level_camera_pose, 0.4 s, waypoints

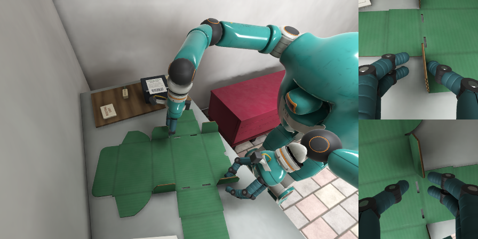R -30 469 441, -16 99 6, -1 -6 100, 26, tips 0 -22 146, 12 21 147, -12 21 147. L 149 482 236, -69 72 -1, -2 -1 100, 26, tips 0 22 145, 12 -21 147, -12 -21 147. Base. Camera 530, 0 70 72, 100 0 0
R492617360484599506499494600026t500500500i500500500m500500500 L537620309431572499498499600026t500500500i500500500m500500500 B500500500

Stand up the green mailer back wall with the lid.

R486619359500600507492493599016t500505500i500494500m500495500 L536620311434575494491500600017t500496500i500505500m500505500
